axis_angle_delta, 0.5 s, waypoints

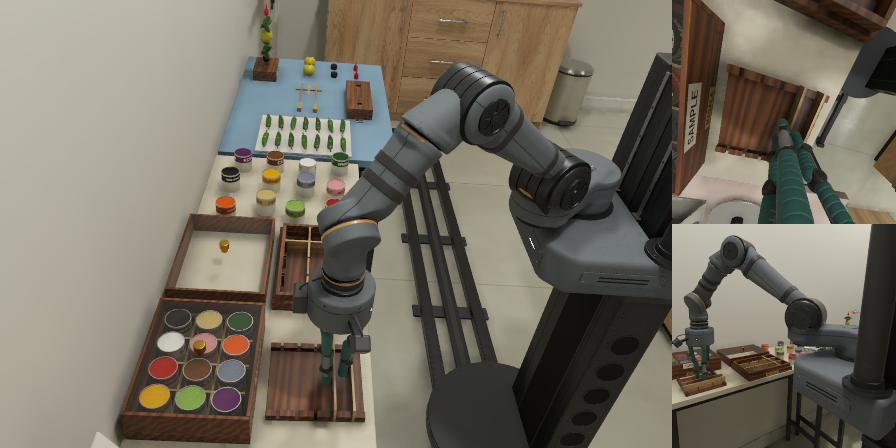R 522 320 37, 1 -1 -100, -47 -88 0, 21. Base. Camera 568 940 802, -4 -80 -60, -100 -1 7

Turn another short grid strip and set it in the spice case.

position: 0.0 0.0 -1.2; rotation: 0.54 -0.83 0.14 0.2
base: 0.0 0.0 0.0
